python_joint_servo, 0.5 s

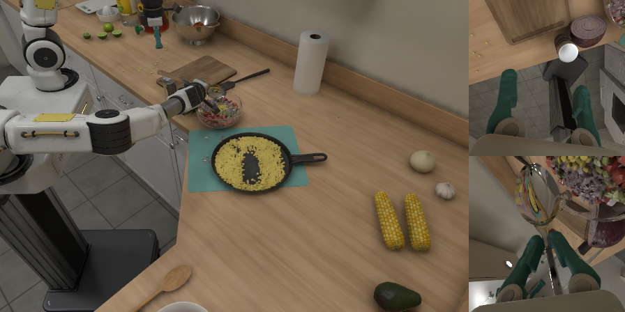R joints 5 91 70 73 -23 14 45, 502 269 142, 13 89 -43, -42 -34 -84, 7. L joints 26 13 -15 113 4 55 -31, 346 414 250, 0 0 -100, 21 -98 0, 72. Torso joints 805. Camera 601 -722 824, 1 69 -72, 100 -1 0
right.servo_j([0.080, 1.583, 1.225, 1.282, -0.410, 0.239, 0.786])
right.gripper.move(0.007)
left.servo_j([0.458, 0.222, -0.256, 1.969, 0.070, 0.958, -0.541])
left.gripper.move(0.072)
torso.move(0.805)

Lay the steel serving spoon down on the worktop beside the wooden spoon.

right.servo_j([0.163, 1.753, 1.337, 1.379, -0.362, 0.050, 0.778])
right.gripper.move(0.000)
